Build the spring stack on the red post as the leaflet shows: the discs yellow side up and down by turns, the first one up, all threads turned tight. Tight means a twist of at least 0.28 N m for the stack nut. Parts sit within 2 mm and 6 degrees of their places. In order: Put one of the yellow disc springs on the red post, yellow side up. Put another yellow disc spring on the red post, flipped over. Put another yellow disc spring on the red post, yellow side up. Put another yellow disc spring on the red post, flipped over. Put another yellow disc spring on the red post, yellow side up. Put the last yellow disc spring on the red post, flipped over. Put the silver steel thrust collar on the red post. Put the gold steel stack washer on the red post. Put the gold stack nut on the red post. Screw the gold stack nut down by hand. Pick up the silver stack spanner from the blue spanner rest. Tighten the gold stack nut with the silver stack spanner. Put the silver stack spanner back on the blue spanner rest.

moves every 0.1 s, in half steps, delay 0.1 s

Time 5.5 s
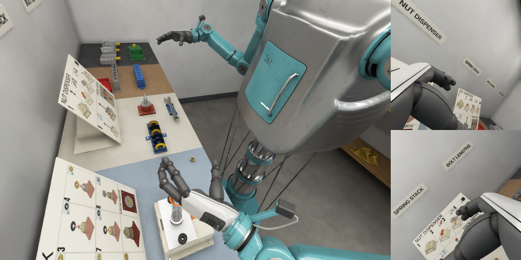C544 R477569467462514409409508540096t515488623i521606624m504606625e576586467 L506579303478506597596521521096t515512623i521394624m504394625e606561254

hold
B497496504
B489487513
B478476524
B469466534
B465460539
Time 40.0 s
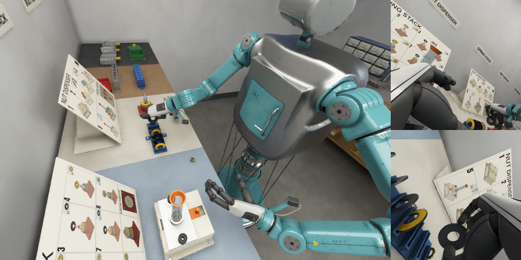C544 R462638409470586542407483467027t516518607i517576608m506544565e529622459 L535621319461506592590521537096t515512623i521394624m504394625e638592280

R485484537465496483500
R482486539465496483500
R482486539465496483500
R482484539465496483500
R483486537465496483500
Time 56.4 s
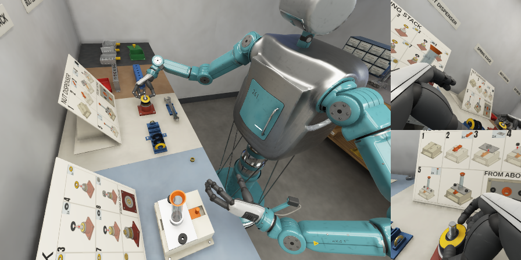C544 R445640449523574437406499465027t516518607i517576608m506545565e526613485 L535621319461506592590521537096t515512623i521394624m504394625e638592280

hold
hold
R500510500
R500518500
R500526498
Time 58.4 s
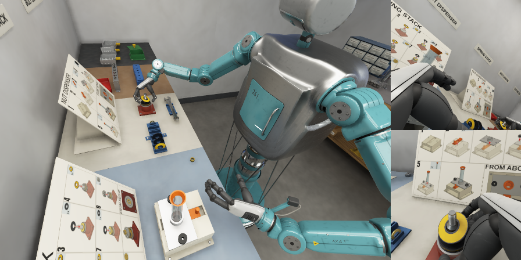C544 R445645449523574437406499465041t514507616i515583617m506543574e527614484 L535621319461506592590521537096t515512623i521394624m504394625e638592280

R500494500
R500480502
R499464504
R499452506
R499448504
R500456502
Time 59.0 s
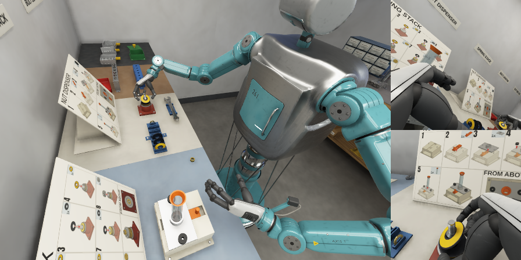C544 R445639450523575437406499465041t515509616i515585618m506543574e526613485 L535621319461506592590521537096t515512623i521394624m504394625e638592280

R500472500
R500486500
hold
hold
hold
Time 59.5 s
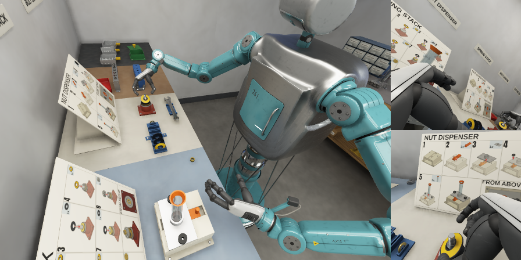C544 R445632450523574437406499465041t515509616i515585618m506543574e526612487 L535621319461506592590521537096t515512623i521394624m504394625e638592280

hold
Rt500496503i500505503m500500508
Rt502490507i502512507m499508528
Rt499484507i505514507m498535546
Rt499484503i505511503m498557540
Rt501490500i502508499m499555522
Rt500495499i502504499m499529504
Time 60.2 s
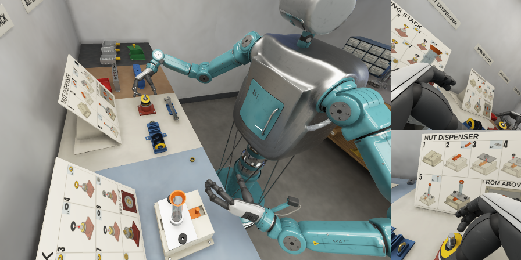C544 R445632450523574437406499465087t515491624i520602625m504585624e526612487 L535621319461506592590521537096t515512623i521394624m504394625e638592280

Rm500513500
hold
hold
hold
R498486500502486507500t500509501i500496501m500495500
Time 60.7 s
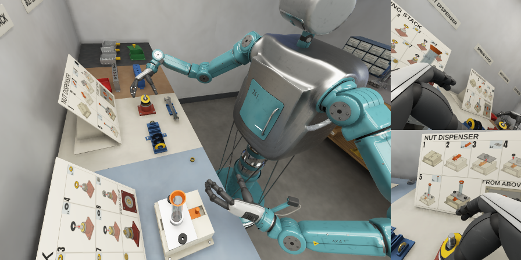C544 R445632450523574437406499465096t515488623i521606624m504606625e526612487 L535621319461506592590521537096t515512623i521394624m504394625e638592280

R498474500505472514500t500515501i500490501m500490500
R499472498508466516500t500515501i500488501m500488500
R499480498508466516500t500513500i500488500m500488500
R499486496508464516500t500513500i500489500m500488500
R499490498506464516500t500514500i500489500m500488500
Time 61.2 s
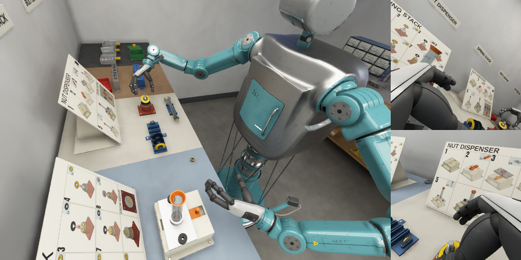C544 R445627450528581448419491443070t515506624i521591626m504592625e520606486 L535621319461506592590521537096t515512623i521394624m504394625e638592280

R499494498506464518500t500514500i500489500m500488500
R499496498508464518500t500511500i500489500m500488500
R499498496508464516500t500509500i500488500m500488500
R501498496508466516500t500507500i500488500m500488500
R501498496508466516500t501506499i500494499m500497499
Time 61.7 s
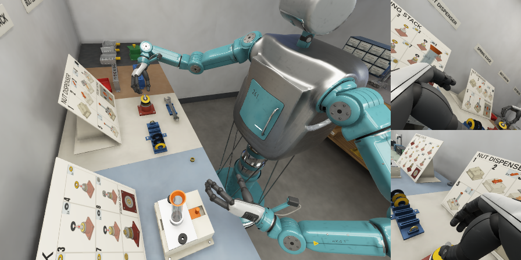C544 R445626450530588463443485419034t515524624i521573626m504573626e512597483 L535621319461506592590521537096t515512623i521394624m504394625e638592280

R501498496508464516500t500499500i500498500m500498500
R499496496508464518500t500502499i500496499m500498499
R501498496508464518500t501513497i500489498m500493499
R501498496508464516500t500499500i500499500m500499500
R501498496506464516500t500508498i500496499m500497499
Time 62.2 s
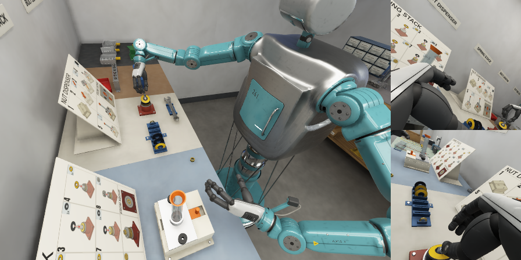C544 R445626449525594478474484405016t516533623i521562624m504566624e506589479 L535621319461506592590521537096t515512623i521394624m504394625e638592280

R501498496506464516500t499494502i500505501m500501501
R503500497508464516500
R502502499508466518500
R502502499508466518500
R502504499508464516500
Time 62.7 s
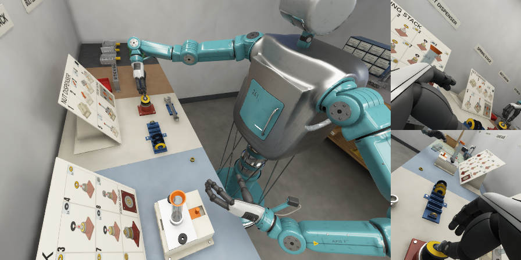C544 R445626449515598490508489401024t515528624i521566625m504567625e502581473 L535621319461506592590521537096t515512623i521394624m504394625e638592280

R501506496508464516500
R503510497508464516500
R502512499506466516500
R502520500505476512500
R500522500502488507500
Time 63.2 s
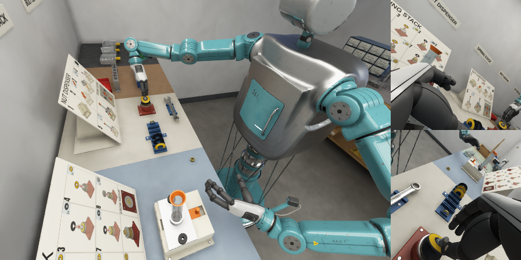C544 R445629449502600499539499408024t515528625i521566625m504567625e500578469 L535621319461506592590521537096t515512623i521394624m504394625e638592280

R500518500
R500506500
R500500500500500500500
hold
hold
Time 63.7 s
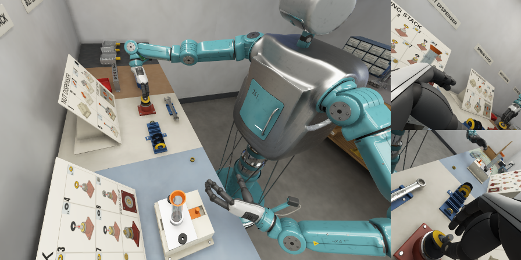C544 R445631449500600500542500409024t515528625i521566625m504567625e500579469 L535621319461506592590521537096t515512623i521394624m504394625e638592280

R500506498
R502510499
R502512499
R500508500
R500508500
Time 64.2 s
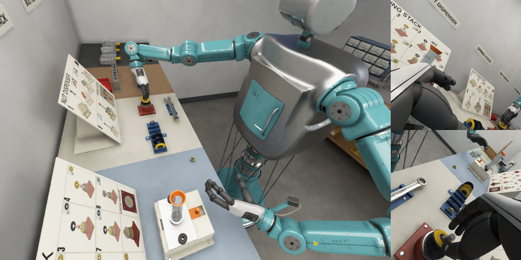C544 R445633449500600500542500409024t515527625i521566625m504567625e501580469 L535621319461506592590521537096t515512623i521394624m504394625e638592280

R500508500
R500510500
R500510498
R500508498
R500510500t501501499
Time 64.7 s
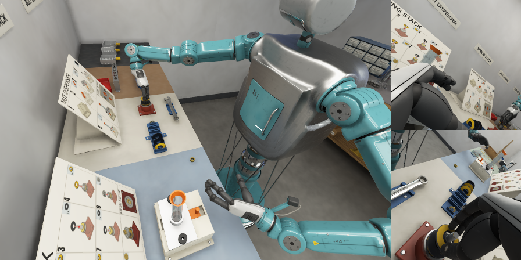C544 R445635449500600500542500409026t514525625i521566625m504566625e500580468 L535621319461506592590521537096t515512623i521394624m504394625e638592280

R500516500t501502499
R500518498t501503499
R500510498t501504499
hold
Rt501505499
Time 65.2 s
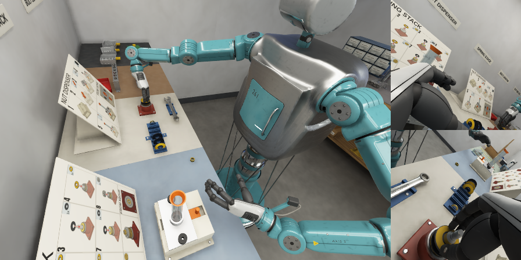C544 R445638449500600500542500409027t515524624i521566625m504567625e500578466 L535621319461506592590521537096t515512623i521394624m504394625e638592280

Rt501506499
Rt500504499m500499500
R500504498t500507499i500498500m500498500
R502508499t500510498i500495499m500497499
R502510499i500496499
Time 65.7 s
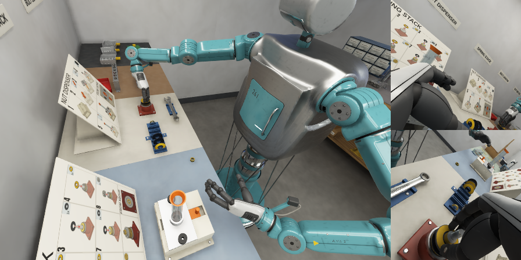C544 R445639449500600500542500409026t515525624i521566625m504565625e500578466 L535621319461506592590521537096t515512623i521394624m504394625e638592280

R502510499t501508498i500498499
R501508496t501506499i500501500m500501500
Rt501504499i500503500
Ri500503501
Rt500504500
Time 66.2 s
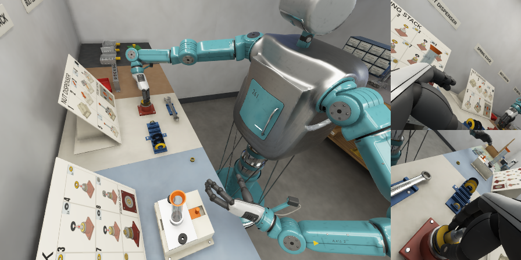C544 R445640449500600500541500409025t515525624i521564624m504565625e499578465 L535621319461506592590521537096t515512623i521394624m504394625e638592280

Rt500506499i500499500
Rt500507499m500499500
R500498498500502500500e501510504
R497486497500510500500t500504499i500502500m500502500e514540526
R499472498500522500500t500499500i500507501m500507501e524562545
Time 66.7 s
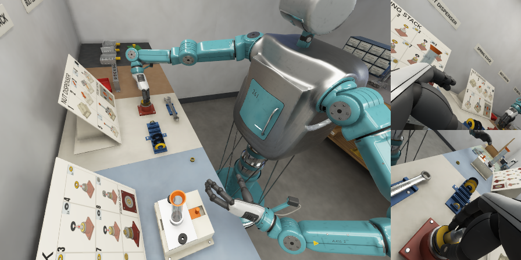C544 R445640449500600500540500409023t515526624i521564624m504564625e500578465 L535621319461506592590521537096t515512623i521394624m504394625e638592280

R502464500500528500500t500492500i500510501m500510501e529560550
R501458502498532500500
R502464499498532500500m500504500
R505470497500532500500
R507478496500532500500t500499500
